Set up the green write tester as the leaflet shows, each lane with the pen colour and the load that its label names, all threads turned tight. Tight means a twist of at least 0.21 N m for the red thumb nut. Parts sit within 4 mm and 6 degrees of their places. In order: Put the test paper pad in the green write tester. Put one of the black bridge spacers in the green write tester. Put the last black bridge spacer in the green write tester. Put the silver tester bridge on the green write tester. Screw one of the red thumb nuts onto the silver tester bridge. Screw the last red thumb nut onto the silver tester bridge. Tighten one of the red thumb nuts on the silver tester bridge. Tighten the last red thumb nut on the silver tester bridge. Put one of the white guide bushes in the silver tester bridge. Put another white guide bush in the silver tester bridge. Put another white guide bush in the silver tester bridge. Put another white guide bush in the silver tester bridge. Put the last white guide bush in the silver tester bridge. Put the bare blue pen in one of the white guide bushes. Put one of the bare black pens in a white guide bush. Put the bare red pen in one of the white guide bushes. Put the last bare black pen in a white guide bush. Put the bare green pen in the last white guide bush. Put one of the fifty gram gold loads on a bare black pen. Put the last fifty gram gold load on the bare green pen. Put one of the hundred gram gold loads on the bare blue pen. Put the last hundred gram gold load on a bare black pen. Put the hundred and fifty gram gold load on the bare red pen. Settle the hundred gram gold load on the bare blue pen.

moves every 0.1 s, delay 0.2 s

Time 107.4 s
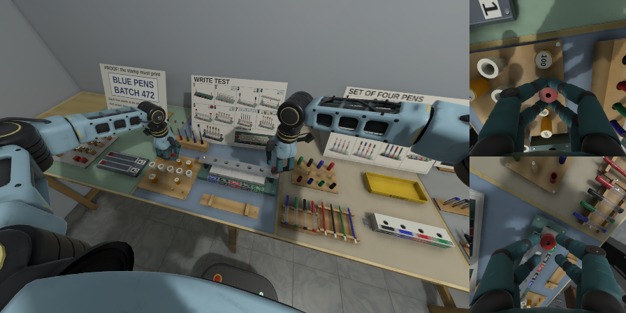C550 R536609331500600500528500404022t519481631i519519631m481519631r481481631e590536279 L430631360500600500535500594000t519508629i519493631m481494630r481508631e396553296 E515550

R501505499500475500500 L537468486500446500500
R500507498501485500500 L539472486500443499500
R501510498 L539474486499443499500
R501511499 L539475486499443499500
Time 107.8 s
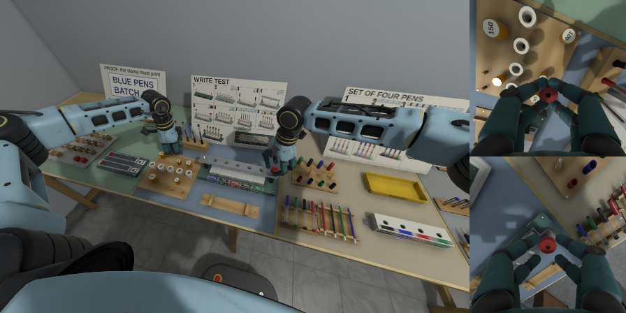C550 R536611331500600500559500419022t519481631i519519631m481519631r481481631e590538279 L440620357500600501483499598000t519508629i519493631m481494630r481508631e395550296 E515550

R501508499500499500500 L540476486499443500500
L541476485500443500500e516489513
R500501499500500500500 L544478484500444500500e518488514
L545483483500447500500e522490516
